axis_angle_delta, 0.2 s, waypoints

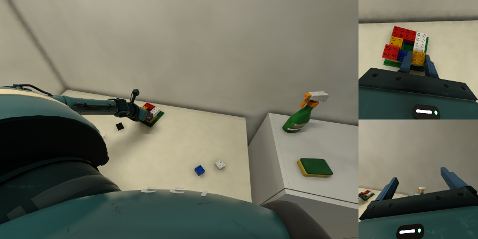R 456 -237 1380, 89 45 -7, 45 -84 30, 110. L 489 496 805, 67 2 -74, 2 -100 0, 31. Base. Head 33 48. Camera 96 43 1400, 56 37 -74, 55 -84 0

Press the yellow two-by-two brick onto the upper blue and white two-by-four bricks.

right position: 0.0 0.0 0.0
left position: 0.0 0.0 0.1; rotation: 0.59 -0.80 0.06 0.1; gripper: 4.5
head: 0.1 0.0
